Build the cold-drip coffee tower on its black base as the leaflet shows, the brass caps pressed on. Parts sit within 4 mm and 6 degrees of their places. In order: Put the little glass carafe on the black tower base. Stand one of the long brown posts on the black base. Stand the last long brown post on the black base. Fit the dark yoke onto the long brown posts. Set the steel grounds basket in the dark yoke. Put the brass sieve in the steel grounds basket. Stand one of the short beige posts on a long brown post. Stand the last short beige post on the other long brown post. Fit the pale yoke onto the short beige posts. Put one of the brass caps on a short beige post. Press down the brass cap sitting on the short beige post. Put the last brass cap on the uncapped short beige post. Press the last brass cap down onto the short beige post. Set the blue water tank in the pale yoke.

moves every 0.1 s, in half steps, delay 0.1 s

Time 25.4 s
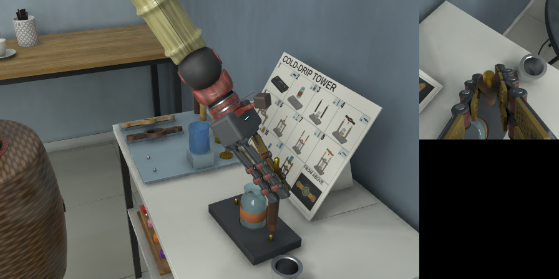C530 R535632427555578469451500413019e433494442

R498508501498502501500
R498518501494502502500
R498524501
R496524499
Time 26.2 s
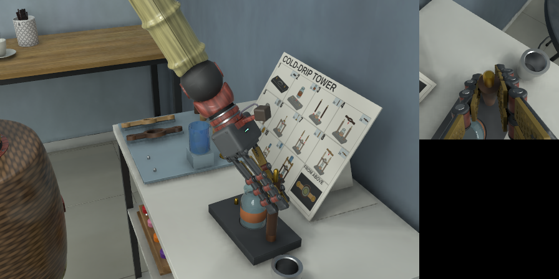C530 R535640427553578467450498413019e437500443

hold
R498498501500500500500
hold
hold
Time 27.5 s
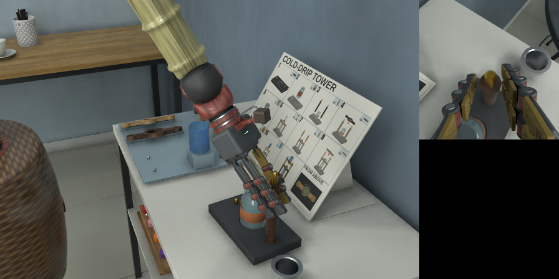C530 R534640427553578467450498413036e437500444

R451434531500498500500
R448434548500494500500
R444446568500490500506
R446460587500486500500
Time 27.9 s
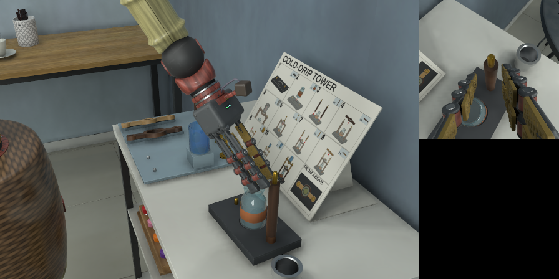C530 R525627434555577468452498412036e425489446

R447472597501484502500
R451478602501482502500
R454482605500482500500
R454484605500482500500
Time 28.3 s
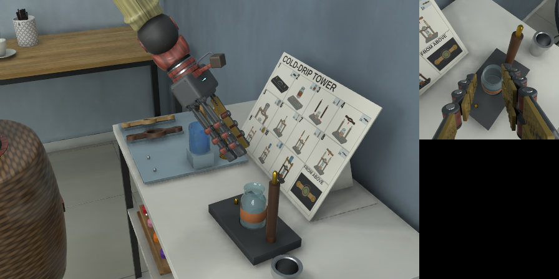C530 R514621453558577474462498408037e415483451

R454486605503480501500
R455486607503480501500
R457488607503480501500
R457490607503480501500
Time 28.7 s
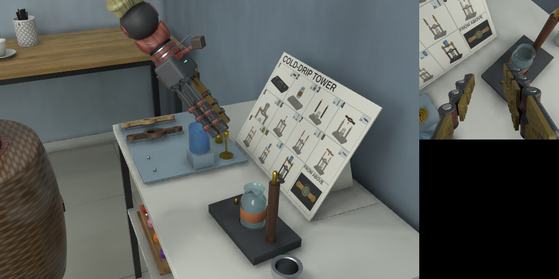C530 R505618476561577482474498403042e408480456

R457490607503480501500
R457490607501480502500
R459490608500480500500
R459492608502480499500
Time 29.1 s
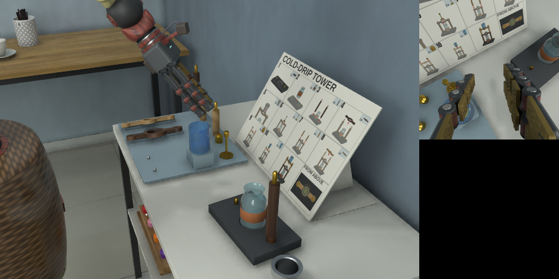C530 R496616498563577490487498401042e404479463

R459492608503480501500
R461490607503480501500
R461492607503482501500
R461492607503482501500
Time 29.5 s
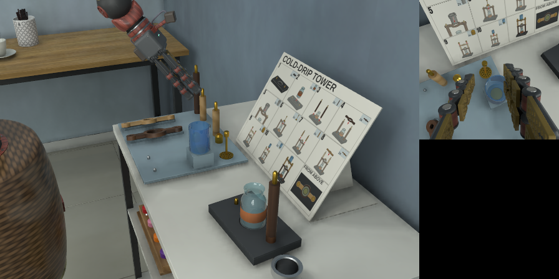C530 R486614524563577500502498400042e402480472

R464494608503482501500
R466496608503484501500
R466496608503484501500
R466498610502486499500
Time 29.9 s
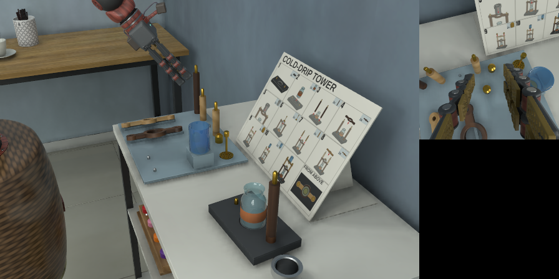C530 R480614544563578507512498401042e401481480

R468500609502486499500
R472504610503486501500
R478506608503488501500
R486514606503490501500
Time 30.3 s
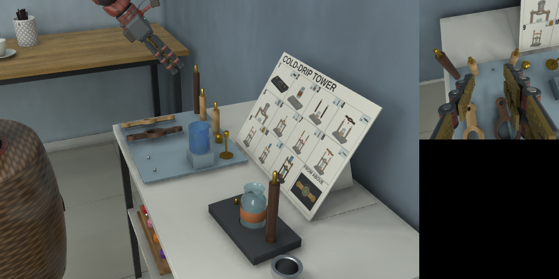C530 R473615568562578513522499402042e400486492

R493522597502492499500
R506528570
R512528538
R513514513
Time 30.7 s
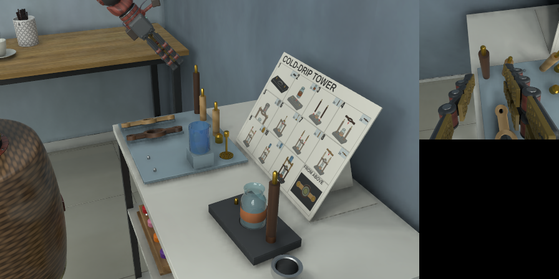C530 R472620588561578516526499404042e401494505

hold
hold
hold
hold
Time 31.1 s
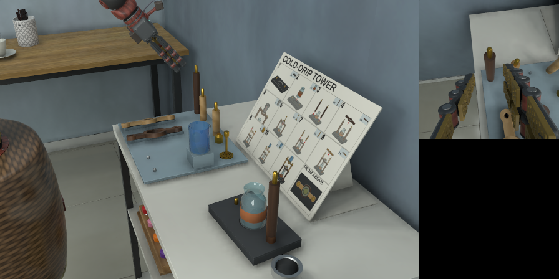C530 R473622590561578516527499404042e402496506

hold
R501496496
R503496495
hold
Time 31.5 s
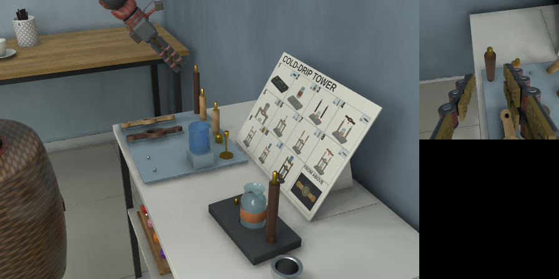C530 R473622590561578516527499404042e403496506

hold
hold
R510510499
R524526503
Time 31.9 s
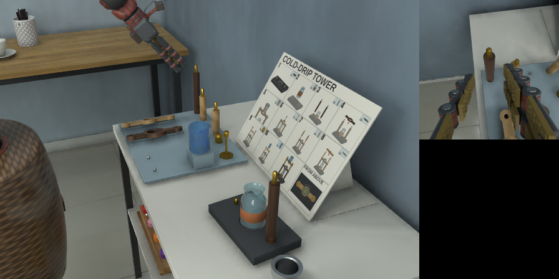C530 R474622590561578517527499404042e403496506

R540550508503500501500
R552564512
R556568511
R550562511500500500489
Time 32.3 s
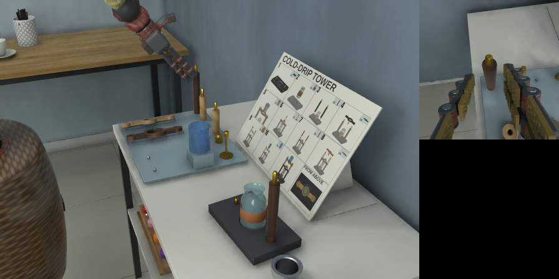C530 R483634592560578517527500404042e409504511

R538546507
R525530505
R511510501
hold
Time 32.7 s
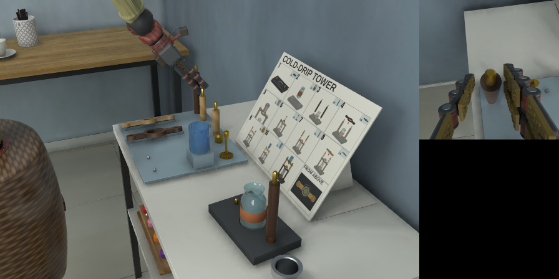C530 R491643595560578517526500404041e415514516

hold
R499496496502500499480
hold
R501498497500500500500
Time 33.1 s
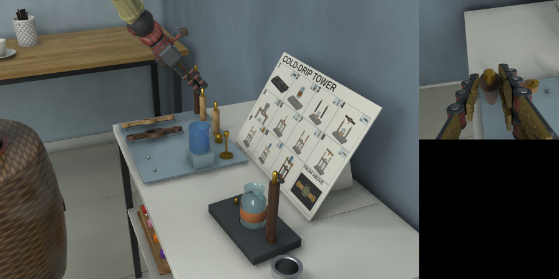C530 R491643594561578517527501404024e415514516

hold
hold
R497496499
R497496499502500499490
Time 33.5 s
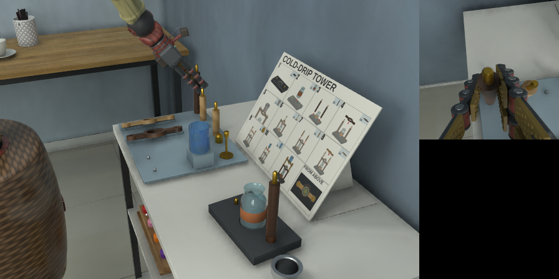C530 R491644594561578516527500404020e415514516

hold
hold
hold
hold
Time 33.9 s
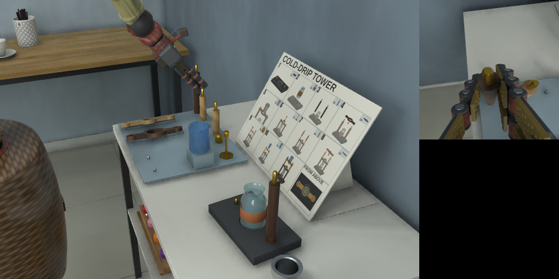C530 R491644594561577516527499404020e415515516

hold
R499478498
R497456497
R489432487503498501500
R479426467
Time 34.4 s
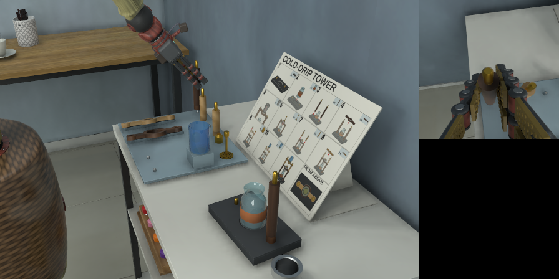C530 R490638594561578517527500404020e414512515

R463428445500498500500
R450440424500498500500
R458454409
R480464399498504501500
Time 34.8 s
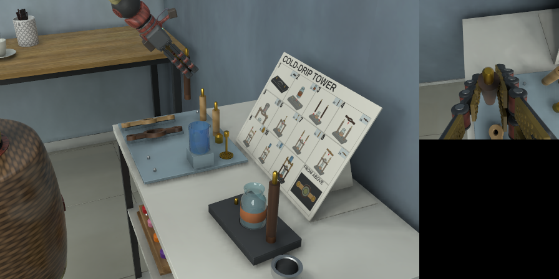C530 R482625582561577520529501404020e408498504

R513476397499508503500
R541482399499512503500
R560488401498514501500
R568488404497514499500
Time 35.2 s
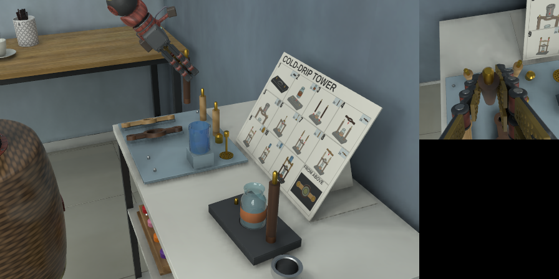C530 R486620562561578516524502403020e407489491

R572490410499516498500
R575490413500516500500
R577494414500514500500
R579494418500514500500
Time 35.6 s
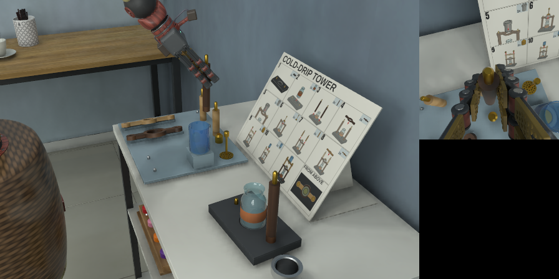C530 R502619544562578510514501401020e413487483

R576496417499514498500
R573494413499514498500
R567496407499514498500
R561496402500514500500
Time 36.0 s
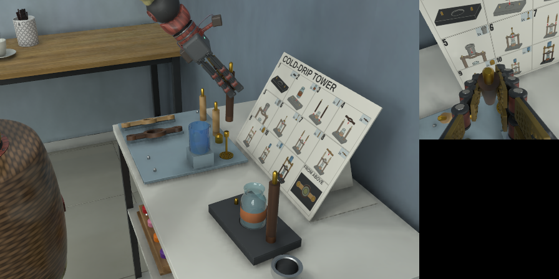C530 R518619526563578504504501400020e420488477

R553498399500514500500
R543500393499514498500
R528502390499514498500
R510504388500514500500
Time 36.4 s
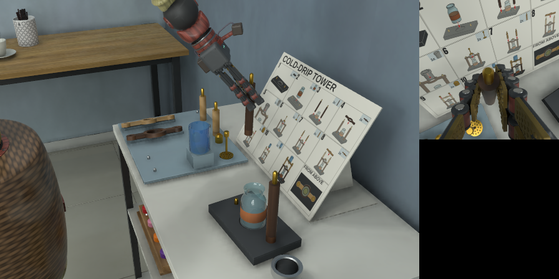C530 R529620505563578498494502400020e425488470

R491504387500514500500
R474508388499514498500
R465512392497514499500
R460518395498512501500
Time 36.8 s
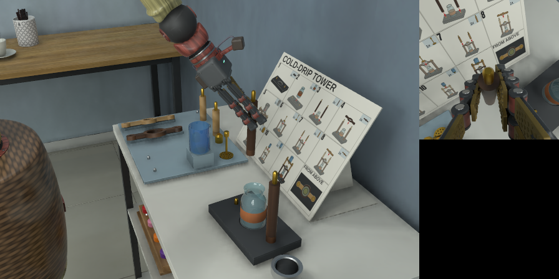C530 R527622481563578492485502401020e423487460

R462530401498514501500
R465538411500514500500
R474542439
R485536467500504500500
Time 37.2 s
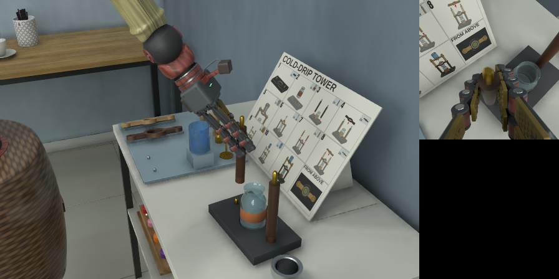C530 R519629462561578486476502403020e418490452

R492522488
R497506497
hold
hold
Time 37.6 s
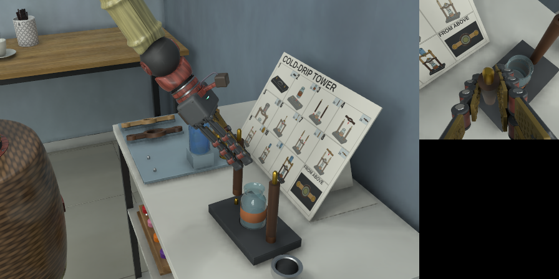C530 R518633459561578486475502403020e418494451

hold
hold
R498496501
hold
hold
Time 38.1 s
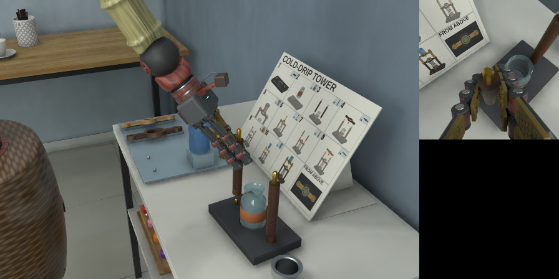C530 R518633459561578486475502403020e417494451

hold
R497500499496500499500
R496504499493502498500
R496512499
R497518499497500499500
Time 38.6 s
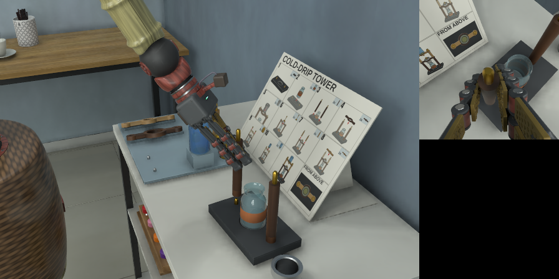C530 R518634459562577483474499403020e418494452

R497518499
R497518499
R497516499
R497516499500500500516
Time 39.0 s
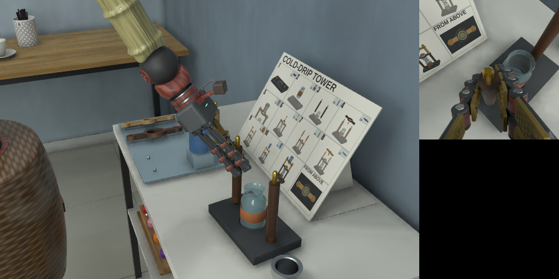C530 R518638459562577482475498403020e420498452

R499508498
hold
hold
hold
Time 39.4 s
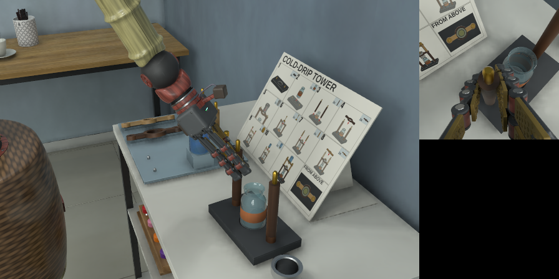C530 R518640459562577482475498403020e421500453

hold
hold
hold
hold
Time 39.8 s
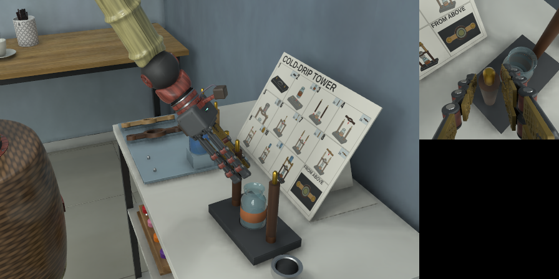C530 R518640459562577482475498403036e421500453

hold
hold
hold
hold
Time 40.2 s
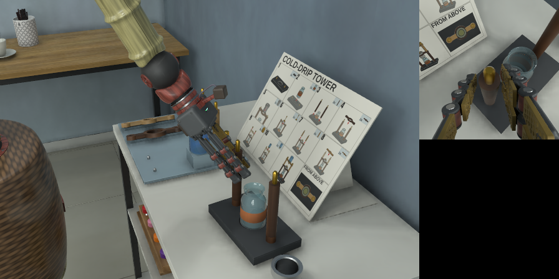C530 R518640459562577482475498403036e421500453

hold
hold
hold
hold
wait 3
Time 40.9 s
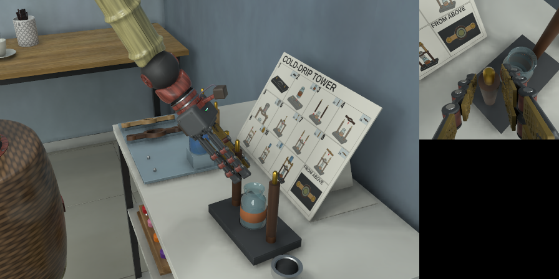C530 R518640459562577482475498403036e421500453

R486482502
R471464507
R455444510
R446434515
